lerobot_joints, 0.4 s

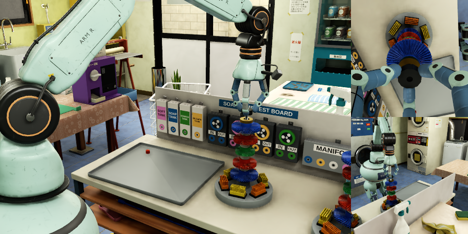R joints 27 34 75 4 65 -164, 515 -262 1033, -1 1 -100, -72 70 1, 27, tips 0 -21 146, 18 11 146, -20 11 146. Torso joints 290. Base. Camera -434 -653 1359, 78 53 -33, 56 -83 -2
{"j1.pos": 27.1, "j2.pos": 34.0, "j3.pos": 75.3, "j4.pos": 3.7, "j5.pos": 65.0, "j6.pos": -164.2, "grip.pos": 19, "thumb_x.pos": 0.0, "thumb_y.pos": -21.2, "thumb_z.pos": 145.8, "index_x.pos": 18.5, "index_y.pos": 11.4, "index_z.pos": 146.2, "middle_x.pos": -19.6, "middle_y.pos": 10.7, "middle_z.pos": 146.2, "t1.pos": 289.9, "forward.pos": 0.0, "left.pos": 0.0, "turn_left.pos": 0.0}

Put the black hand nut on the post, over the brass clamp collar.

{"j1.pos": 27.2, "j2.pos": 34.6, "j3.pos": 75.9, "j4.pos": 3.8, "j5.pos": 63.7, "j6.pos": -155.0, "grip.pos": 9, "thumb_x.pos": 0.0, "thumb_y.pos": -16.1, "thumb_z.pos": 143.8, "index_x.pos": 13.0, "index_y.pos": 7.0, "index_z.pos": 143.7, "middle_x.pos": -10.8, "middle_y.pos": 5.8, "middle_z.pos": 142.3, "t1.pos": 289.9, "forward.pos": -0.1, "left.pos": -0.1, "turn_left.pos": 0.0}
